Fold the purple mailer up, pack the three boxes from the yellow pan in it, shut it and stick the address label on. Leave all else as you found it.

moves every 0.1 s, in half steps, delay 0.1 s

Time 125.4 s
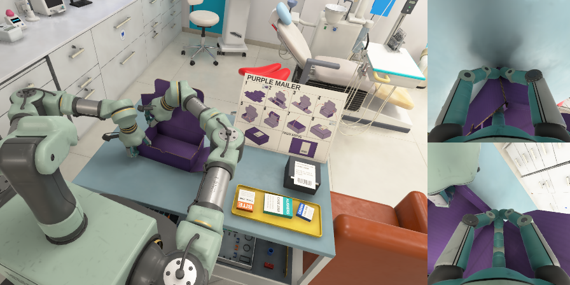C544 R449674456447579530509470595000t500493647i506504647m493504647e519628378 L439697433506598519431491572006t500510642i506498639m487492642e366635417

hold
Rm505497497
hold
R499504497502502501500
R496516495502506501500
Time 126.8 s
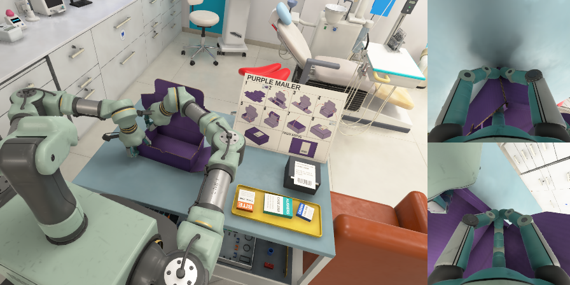C544 R448679456448578533513469594000t500493646i506504647m494504647e520632378 L439697433506598519431490572005t500510642i506498639m487492641e366635417

R502538497t500518489i476486481m522486483
R501544498t500526482i466480468m531480471 Lt500485491m520507486
R503548499t500525482i465479467m531479470
R503548502
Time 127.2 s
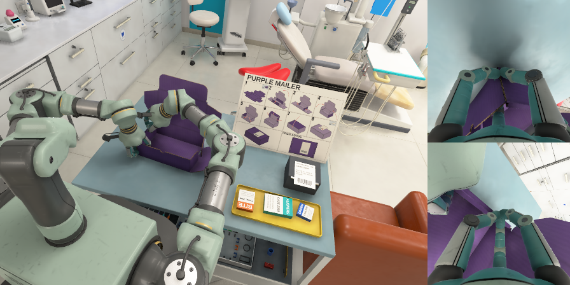C544 R448680455447577534513468594000t500498644i506505647m497507645e520633378 L439697433506598519431490572004t500510642i506498639m488493641e366636417

hold
Rt500521485i464478466
R508542502
hold
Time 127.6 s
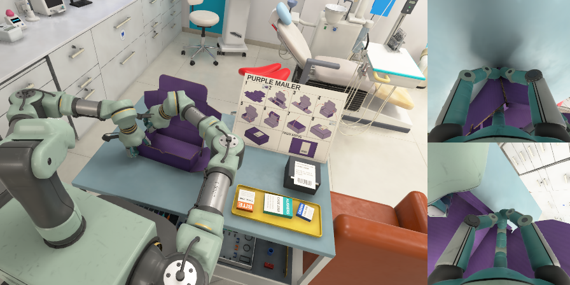C544 R447681455446577534513467594000t500500642i507505648m498509645e519634378 L439697433506598519431490572004t500510642i506498639m488493641e366636418

hold
R509544500
R511546501 Li484514485m520506487
R511548501
R511552501495500497500
R511554501
R512556502t500520486
hold
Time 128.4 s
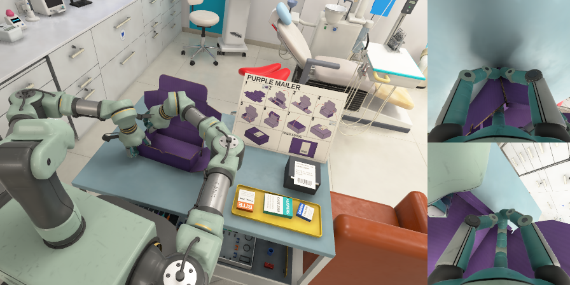C544 R447681455446577534512467594000t500501642i507506648m498510645e520635378 L439697433506598519431490572004t500510642i506498639m488493641e366636418

R511556504
hold
Li484514484
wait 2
L500506500
L501510503m519505488
L500514504
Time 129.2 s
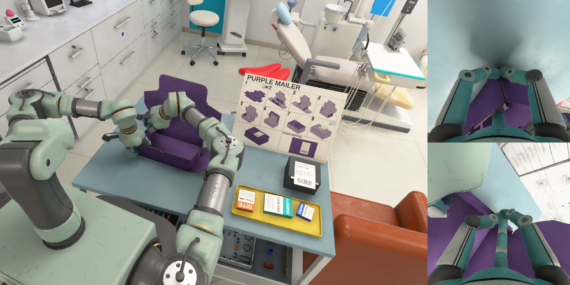C544 R447681455445577534512467594000t500501641i507506648m499511645e520635378 L439697433506598519431490572004t500510642i506498639m488493641e366636418

L502518505
L501522507499500502500
Rt500519487 L499526506
L499530506t500483489i483508489m518510487
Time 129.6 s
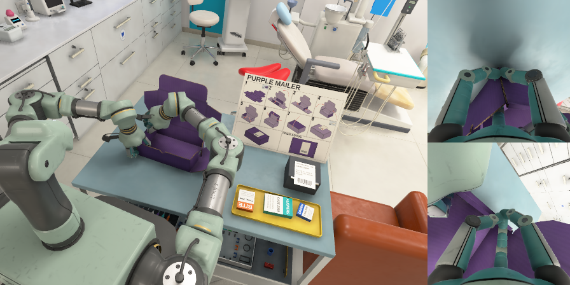C544 R447681455446577534512467594000t500502641i507506648m499511645e519635378 L439697433506598520431490572004t500510642i506498638m488493641e366636418

L499534506
L499536506
hold
L501534507
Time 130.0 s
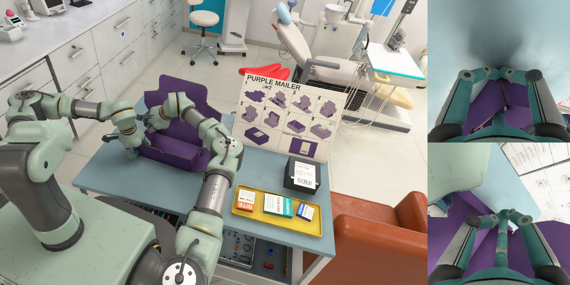C544 R447681454446576535512467593000t500502641i507506648m499511645e519635378 L439698433507598520431490572003t500509641i505498638m487493640e366637417

L501534507
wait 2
R515562506491502495500 L501534507
R517570507490502492500 L499536506
R520578509 L500538504
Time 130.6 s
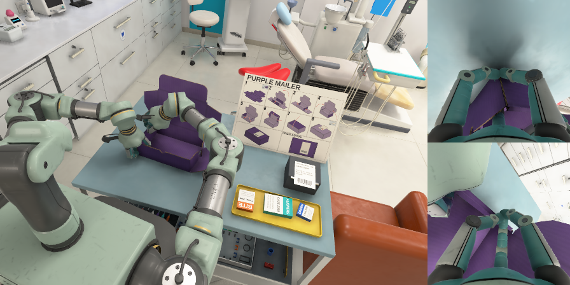C544 R447681454446577535512467593000t500503641i507507648m499512645e519635378 L439698433507598521431490572003t500509641i505498638m487493640e365637417

R522586510489502491500 L500540504
R503506511497500501500 L504506509497500501500
R505506512t500516489i463475464 L503504511497500501500
hold
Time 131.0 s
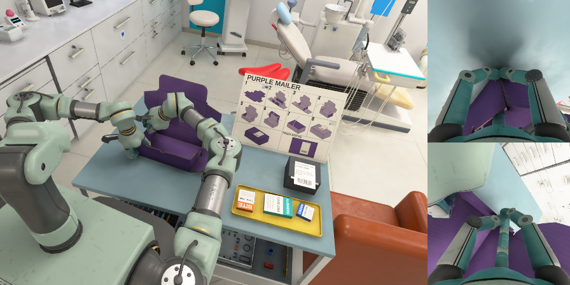C544 R447682455446577534512467594002t500504641i509504649m502513644e519635378 L439698434508598520431491572003t500509641i505498639m487493640e365637417

R502508501500500500500
Lt500486491i484509487
Rt500517487i462479464m525474472
R499496493t500512490i465481469m522476476 L498508495
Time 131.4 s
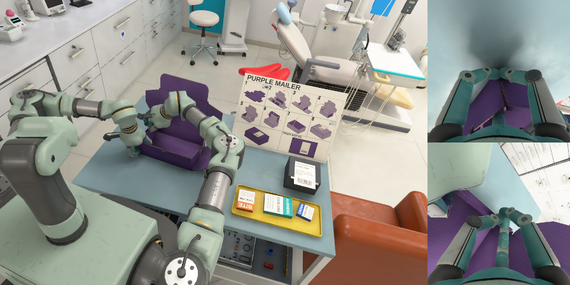C544 R448682457446577535512466593002t500504641i509504649m503513644e520635378 L440698435508598520431491572003t500508641i505498639m487493640e365637417

R499476493t500495499i483491486m506485490
R521462487497508496500t500480504i503503496m487497501
R557456477495522488500t500478504i510509498m479504503
R587462466492534482500t500479505i510509500m481506504
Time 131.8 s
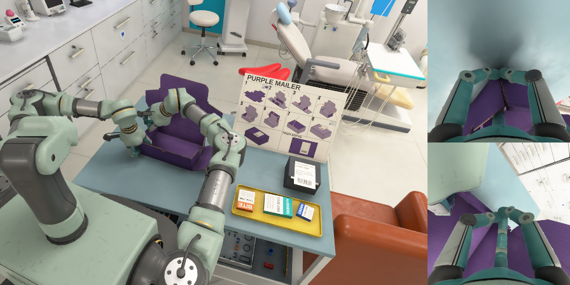C544 R451677455450579536516468593009t500487644i512505645m493510644e523629377 L440698435508598520431491572003t500508641i504498639m487493640e365637417

R599466462490538481500i508506502m487503503
R599468462490540481500t500496501
R601470463490540481500i501501500m498498500
R601474463491538479500t500501501
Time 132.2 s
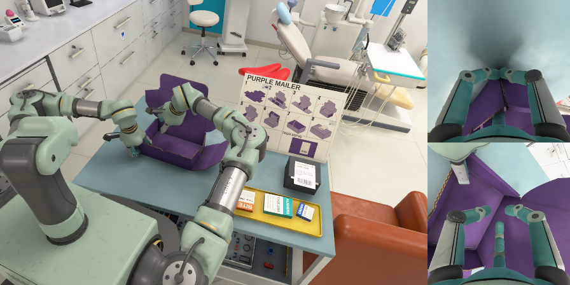C544 R470672449470586541535470589030t500476646i519510647m481512647e534616371 L440698435508598520431491572003t500508641i505498639m487493640e365637417

R601482463491538479500
R599488462491538479500t500501500
R598492463488540480500t500501500i500501500m500499500
R596496467490538481500
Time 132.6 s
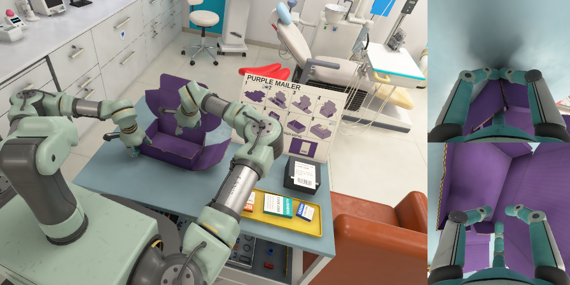C544 R489669442491591541552469580029t500478647i519511647m481512647e540607365 L440698435508598520431491572003t500509641i505498639m487493640e365637417

R589502467490536481500
R566522475494526485500
R536546486
R510552494
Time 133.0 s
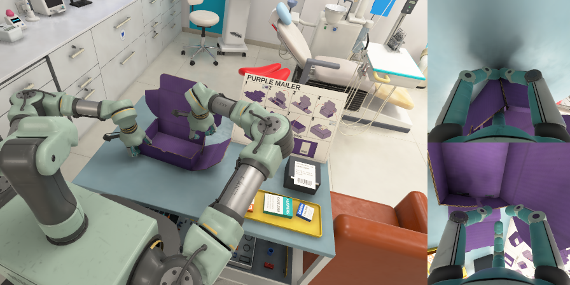C544 R502673438506592538562467571028t500478647i519511647m481511647e542604362 L440698435508598520431491572003t500509641i505498639m487493640e365637417

R501534498498500499500
hold
R499500497
hold
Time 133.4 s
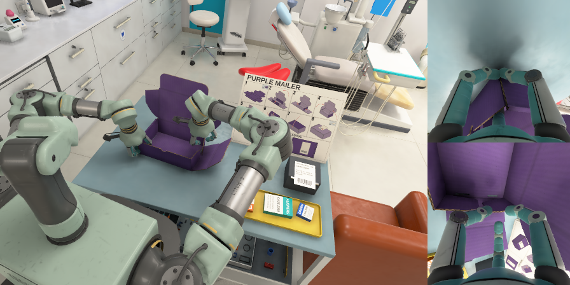C544 R502677438507593537562467571028t500478647i519511647m481511647e542607363 L440698435508598520431491572003t500508641i505498639m487493640e365637417

hold
R501506498500502500500
R500520500
R500532500502504501500
R499538502502504501500
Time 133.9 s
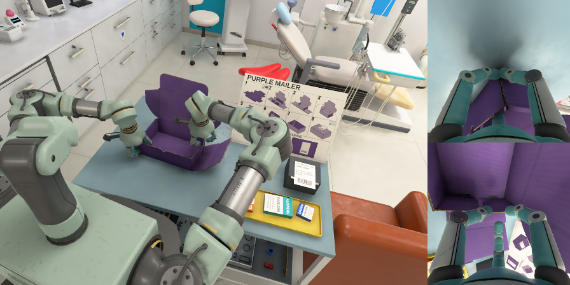C544 R502680438507593537563467571028t500478647i519511647m481511647e542609364 L440698435508598520431491572003t500508641i505498639m487493640e365637417

R498538499502504501500
R498538499500504500500 Li483509486m519511488
R498536499500504500500
R498538499500504500500
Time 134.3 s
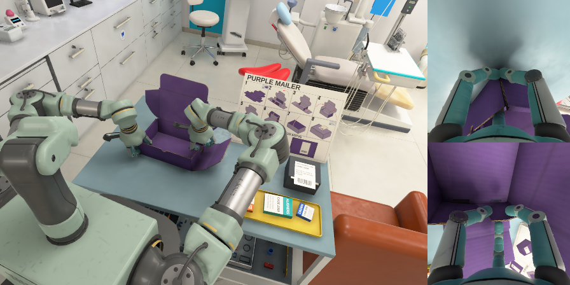C544 R502687438508593537565467569028t500478647i519511647m481511647e542613365 L440698435508598520431491572003t500509641i504498639m487493640e365637417

R500528500
R500516500500502500500
hold
hold
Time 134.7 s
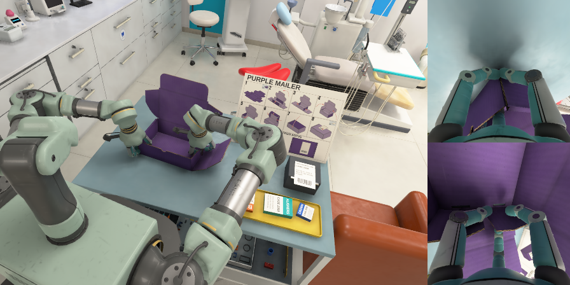C544 R502692439508593537566467568028t500478647i519511647m481511647e541616366 L440698435508598520431491572003t500509641i504498639m487493640e365637417

hold
Rt500505500i496498500m504498500
hold
Rt500505500i496497500m504497500
Rt500505500i496497500m504497500
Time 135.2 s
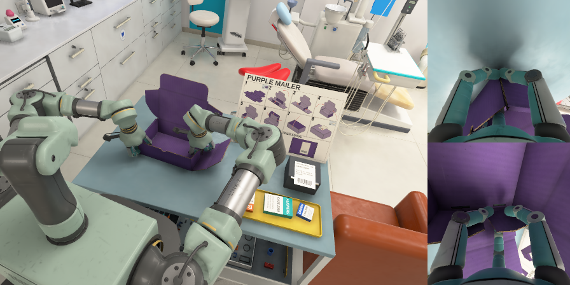C544 R502692439508593537566467568021t500482647i516510647m484509647e541616366 L440698435508598520431491572003t500509641i504498639m487493640e365637417

Rt500505500i496497500m504497500
Rt500505500i495498500m505497500
Rt500505500i495498500m505497500
Rt500505500i495497500m505497500
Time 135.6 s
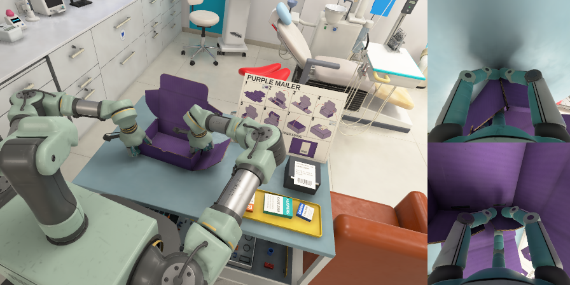C544 R502692439508593537566467568010t500488647i512507647m488506647e541615366 L440698435508598520431491572003t500509641i504498639m487493640e365637417

Rt500505500i495497500m503498500
Rt500506500i495497500m501500499
Rt500502499i498499499m504498498
R499498497t500511493i486492490m517490489
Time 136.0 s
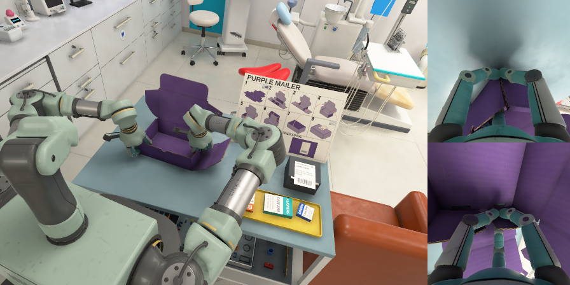C544 R502692439508593537566467568003t500493648i508504648m489507648e541615366 L440698435508598520431491572003t500509641i504498639m487493640e365637417

Rt500520486i475485479m529482478
Rt500527480i468482469m535479468
Ri469482471m534480469
Rt500525482
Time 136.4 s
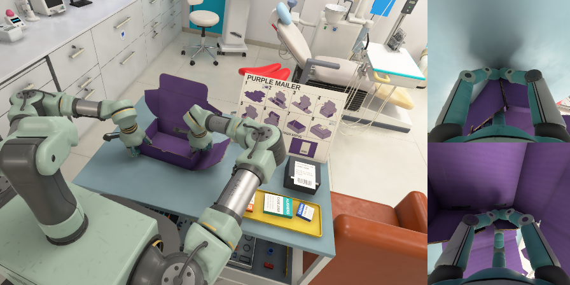C544 R502692439508593537566467568000t500495646i505503645m492505647e541615366 L439698435508598520431491572003t500509641i504498639m487493640e365637417

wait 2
R497500496502502501500
R496502495
R494506494501504503500
R494504494499504502500
hold
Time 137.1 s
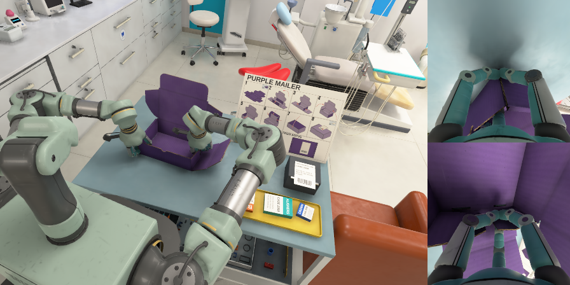C544 R501693439508592537567467566000t500495645i505503645m492506647e541616367 L439698435508598520431491572003t500509641i504498639m487493640e365637417

R497502496
R497502496500500500500
hold
hold
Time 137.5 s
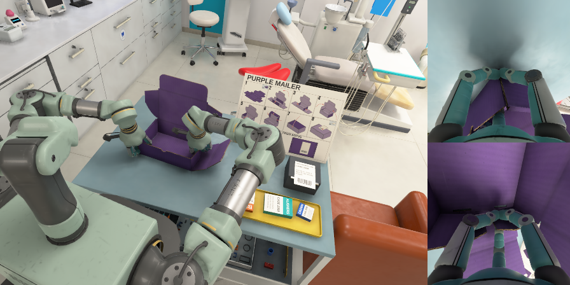C544 R501693438509593537568467566000t500495645i505503645m492506647e541616367 L439698435508598520431491572003t500509641i504498639m487493640e365637417

R498502495
R498504495 Lt500486492i483510485
hold
R498504495
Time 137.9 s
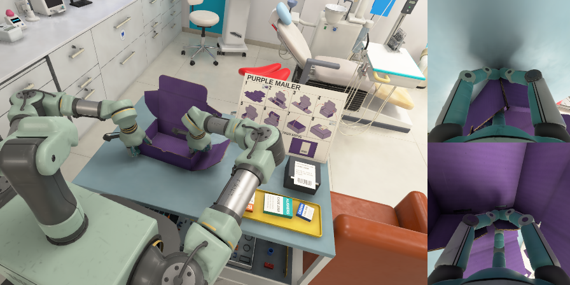C544 R501693438509592537568467565000t500495646i505503645m492506647e541616367 L440698435508598520431491572003t500509642i504498639m487493640e365637417

hold
hold
hold
R499498497500500500500
hold
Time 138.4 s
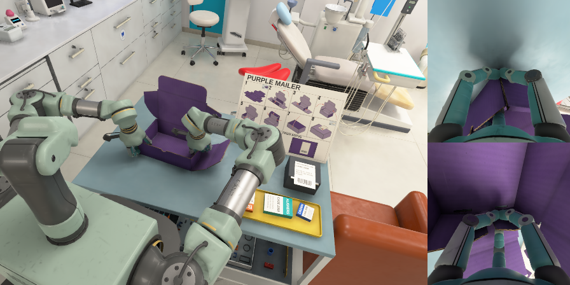C544 R501693438509592537568467565000t500495646i505503645m492506647e541616367 L439698435508598520431491572003t500509642i504498639m487493640e365637417

hold
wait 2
R499502497t500519487i476486479m528483477
R497504496t500503495i492495492m511493491
Rt500488500i509505500m495502499
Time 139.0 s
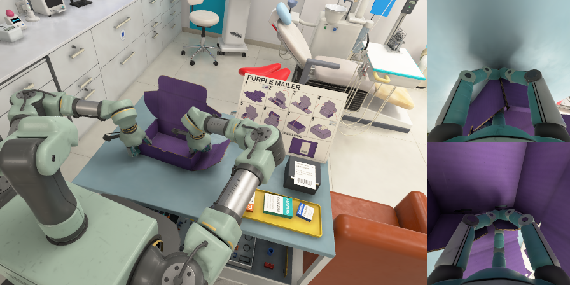C544 R501693438509592537568467565000t500494646i505503645m492506647e541616367 L439698435508598520431491572003t500509642i504498639m487493640e365637417

Rt500486501i512508502m492504500
Rt500486502m491505501
Rm494503501
R501498498t500499501i502501501m498501501
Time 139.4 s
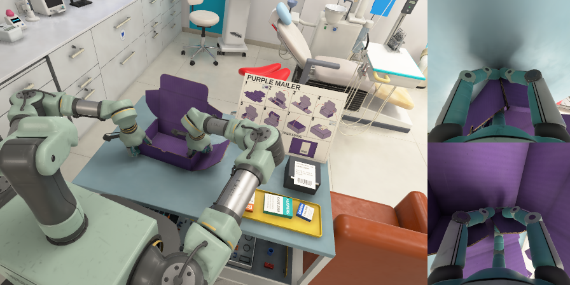C544 R501694438509593537568467565023t500479646i516510646m484510646e541617367 L439698435508598520431491572003t500509642i505498639m487493640e365637417

hold
Rt500503500i500499500
hold
hold
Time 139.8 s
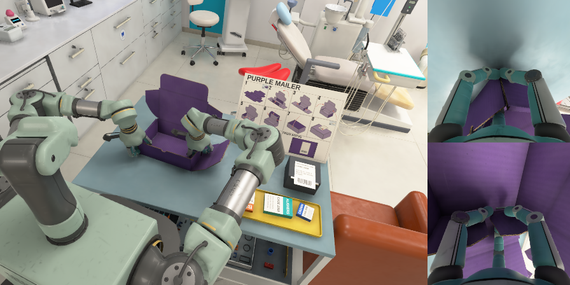C544 R501694438509592537568467565023t500481646i517510647m483510647e541617367 L439698435508598520431491572003t500509642i505498639m487493640e365637417

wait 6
R501498498
hold
hold
R502498497t500505500i495497499m505497499
hold
Rt500505500i495497500m505497500
Rt500505500i496498500m504497500
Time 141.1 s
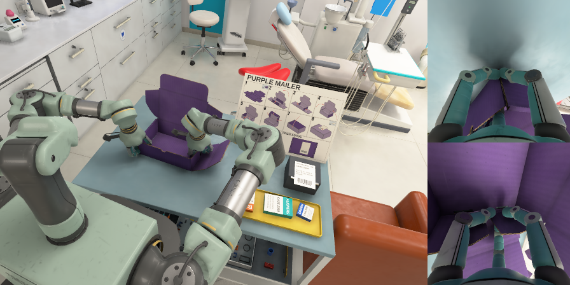C544 R501694438509592537568467565014t500486646i513507646m487508647e541617367 L439698435508598520431491572003t500509642i505498639m487493640e365637417

Rt500505500i496498500m504497500
Rt500505500i496497500m505497500
Rt500505500i496498500m501500500
Rt500505500i496497500
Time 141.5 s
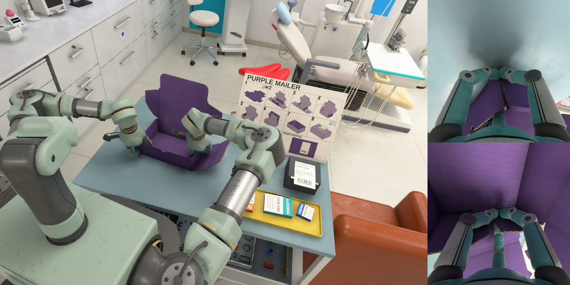C544 R501694438509592537568467565005t500491647i509505647m490506648e541617367 L439698435508598520431491572003t500509642i504498639m487493640e365637417

Rt500505500i495497500 Lm519510489
Rt500508495i490494494m513492493
Rt500518488i478487482m526484482
Rt500526480i469482469m534479470
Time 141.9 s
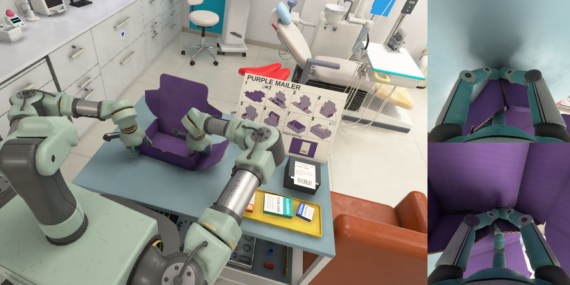C544 R501694438509592537568467565000t500494646i506503646m491506647e541617367 L439698435508598520431491572003t500509642i505498639m487493640e365637417

Rm534480470
Rm533480470
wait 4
R499500497505500498500
R498504495511500497500
R497506494515500494500
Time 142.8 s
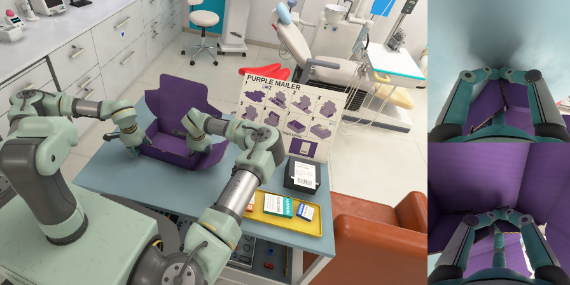C544 R501694438509592539568466565000t500495646i505503646m492506646e541617367 L439698435508598520431491572003t500509642i505498639m487493640e365637417

R496506491517498494500
R495508493515498494500
R497508494514500496500
R498506495508500498500
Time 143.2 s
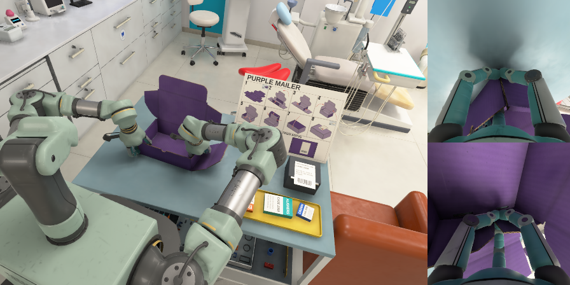C544 R500695437513587547566457561000t500495646i505503646m492506646e542617366 L439698435508598520431491572003t500509642i505498639m487493640e365637417

R497502496
hold
hold
Lt500491495i487507490m512507494
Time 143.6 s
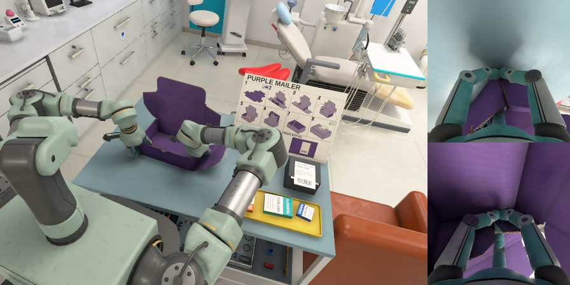C544 R500696437513586550566455560000t500495645i505503646m492506646e542617366 L439698435508598520431491572003t500509642i505498639m487493640e365637417

Lt500496498i493504494m506503498
Lt500499499i496502497m502501500
Lt500501501i499501499m500499502
Lt500502501i501499501m498498502
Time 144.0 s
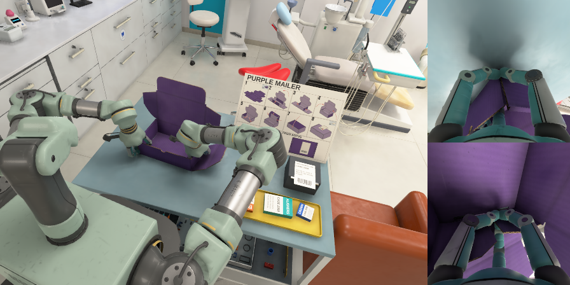C544 R500696437513586549566455560000t500495646i505503646m492506646e542617366 L439698435508598520431491572005t500510642i504498638m485493641e365637417

Lt500503501i503498502m498498502
Lt500499501i501498502m501500501
Lt500500501i506496505m499498501
Lt500502502i507495505m497498502
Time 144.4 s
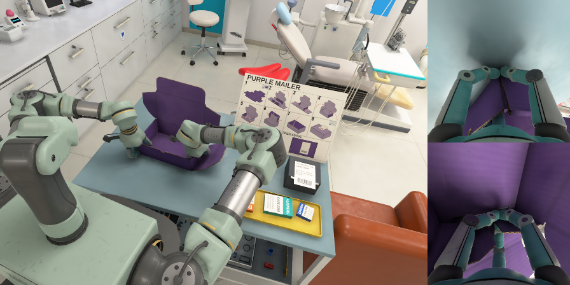C544 R500696437513586549566455560000t500495646i505503646m492506646e542617366 L439699435507598520431491572010t500511644i507496641m484491644e365637417

Lt500501502i505497504
hold
Lt500499500m500501500
Li499501500m501501500
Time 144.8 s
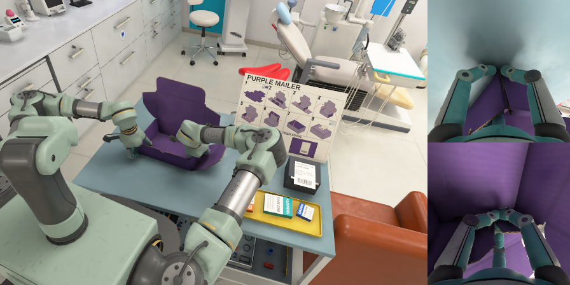C544 R500696437513586549566455560000t500495646i505503646m492506646e542617366 L439699435507598520431491572016t500512646i512494645m481489645e365637417

Lt500499500
L500496496t500499500
hold
Li499500500m502501500
hold
Lt500498499
Lm502502499
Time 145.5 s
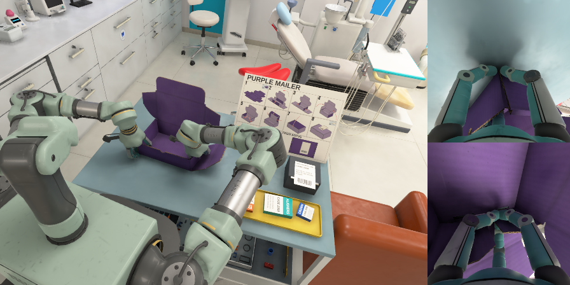C544 R500696437513586549566455560000t500495646i505503646m492506646e542617366 L439699434507598520431491572015t500512646i511494645m482489646e365637417

R498500499500504500500 L503492499500502500500t500499500m501501500
R493504505496510503500 L505480503497504498500t500501500m499500500
R488506509494516503500 L509470505494506499500t500502500i502499500m498499500
R487510511494516503500 L509464505492506498500t500502500m498499500
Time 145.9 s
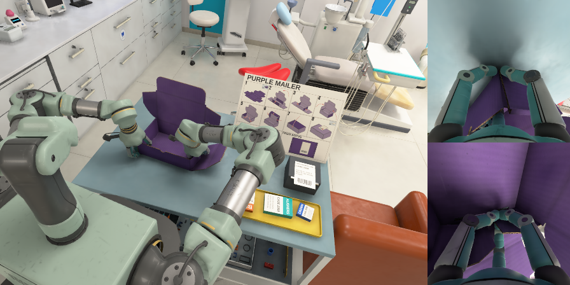C544 R499696438515587547570457557000t500495646i505503645m492506646e540618368 L440696435508598518433492573017t500514646i511494645m481488646e365636417

R489516508496512503500 L509464505491504500500i502499500
R495526504 L505462503489502499500
R500532500i471482472 L504466500488502500500t500499499
R503536499 L504470500490500501500
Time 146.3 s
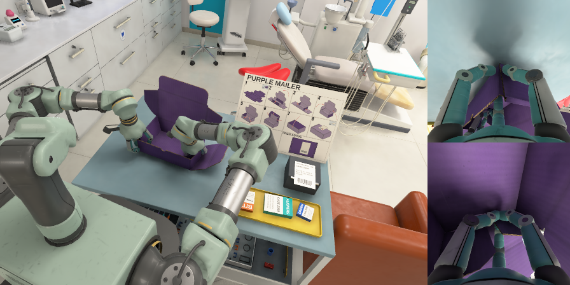C544 R497697439517587546573458554000t500496645i504505645m491506646e537619370 L440690435509599511434497575021t500517647i513493645m479487646e366633418

R504538500 L504478505
L507488508497500501500t500497498
L506496510t500496498m503501500
L508498511t500496498m504503500
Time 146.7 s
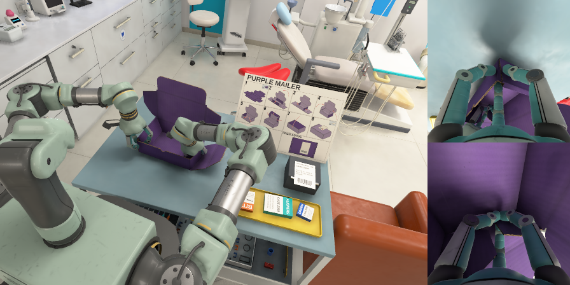C544 R497697439517587546573457553000t500497644i504505645m492507645e537619370 L441687436509599508434499575021t500517646i513493645m480488646e367631418

Lm505503500
L506498506t500496499
hold
Lt500495498m503502499
hold
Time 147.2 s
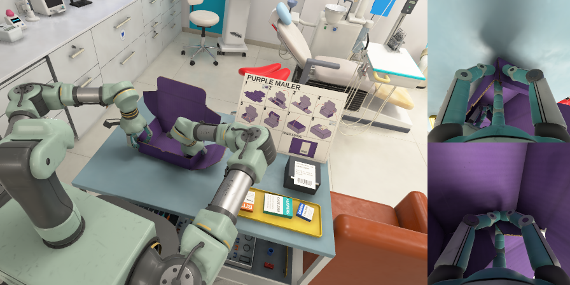C544 R497697439517587546573457553000t500497644i504505645m492507645e537619370 L441687437508599508434499575019t500516646i514492645m483489646e368631418

Li498501499m503502498
L505498503t500495498m504503498
hold
L506498506
